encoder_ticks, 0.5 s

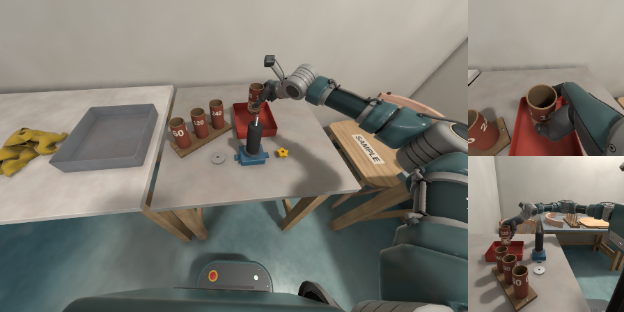R joints 87 44 -86 89 64 -45 80, 694 -73 118, 15 58 -80, 97 -23 2, 45, tips 15 17 124, 24 78 125, 6 77 125, -10 43 55, -22 42 50. Torso joints 551. Base. Camera 129 -1 485, 61 2 -79, 3 -100 0
3033,2543,1072,3064,2779,1531,2964,45,15,17,124,24,78,125,6,77,125,-10,43,55,-22,42,50,551,0,0,2048

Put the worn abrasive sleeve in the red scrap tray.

2965,2532,1050,3071,2632,1560,3086,30,18,54,112,22,59,121,6,58,120,-10,43,56,-21,42,51,553,0,0,2048
